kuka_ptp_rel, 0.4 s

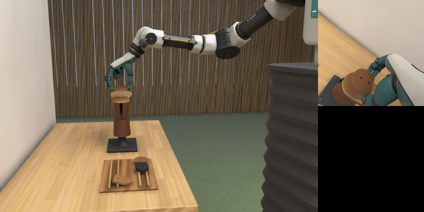R joints 11 58 84 52 -60 8, 473 -591 249, 1 0 -100, 98 -22 2, 49, tips 14 15 124, 24 79 126, 6 79 126, -10 43 56, -22 42 51. Torso joints 448. Base. Camera 731 650 420, -31 -93 -20, -95 32 0

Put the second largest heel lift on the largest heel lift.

PTP_REL {A1 -0.89, A2 -0.51, A3 1.05, A4 -2.50, A5 -0.10, A6 2.08}
GRIP(34.1)
